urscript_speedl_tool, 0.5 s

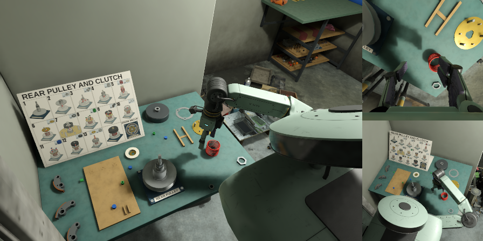R 151 729 628, 0 100 -1, 47 1 88, 72. Base. Camera 1699, 5 71 71, 100 -7 0

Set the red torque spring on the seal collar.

speedl(in_tool([-0.047, 0.091, 0.049, 0.00, 0.00, 0.00]), a=5)
rq_move(101)
set_base([0.000, 0.000, 0.000])
